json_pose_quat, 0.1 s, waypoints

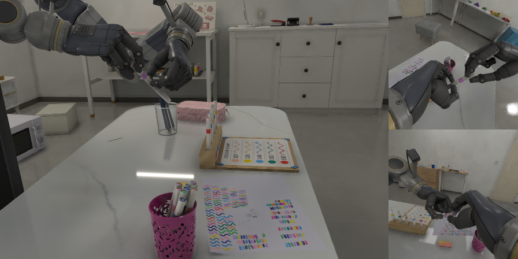R 499 60 308, 20 64 -74, 88 21 42, 4, tips 15 37 124, 23 56 125, 6 56 125, -10 41 57, -22 42 51. L 511 91 260, -38 -68 -63, -91 39 12, 1, tips 17 -34 106, 19 -56 108, 7 -44 64, -10 -42 57, -22 -42 51. Base. Camera 972 -466 404, -50 80 -33, 85 52 -3
{"right": {"position": [0.499, 0.060, 0.308], "rotation": [0.103, -0.527, -0.771, -0.343], "gripper": 0.004, "thumb": [0.015, 0.037, 0.124], "index": [0.023, 0.056, 0.125], "middle": [0.006, 0.056, 0.125], "ring": [-0.010, 0.041, 0.057], "little": [-0.022, 0.042, 0.051]}, "left": {"position": [0.511, 0.091, 0.260], "rotation": [0.387, 0.519, -0.739, 0.187], "gripper": 0.001, "thumb": [0.017, -0.034, 0.106], "index": [0.019, -0.056, 0.108], "middle": [0.007, -0.044, 0.064], "ring": [-0.010, -0.042, 0.057], "little": [-0.022, -0.042, 0.051]}, "base": [0.000, 0.000, 0.000]}

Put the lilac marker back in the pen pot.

{"right": {"position": [0.498, 0.060, 0.309], "rotation": [0.103, -0.526, -0.772, -0.342], "gripper": 0.000, "thumb": [0.016, 0.046, 0.122], "index": [0.023, 0.053, 0.124], "middle": [0.006, 0.052, 0.124], "ring": [-0.010, 0.042, 0.056], "little": [-0.021, 0.041, 0.052]}, "left": {"position": [0.510, 0.090, 0.260], "rotation": [0.385, 0.516, -0.741, 0.188], "gripper": 0.000, "thumb": [0.019, -0.038, 0.105], "index": [0.020, -0.051, 0.106], "ring": [-0.010, -0.041, 0.057], "little": [-0.021, -0.041, 0.052]}, "base": [0.046, 0.015, 0.000]}
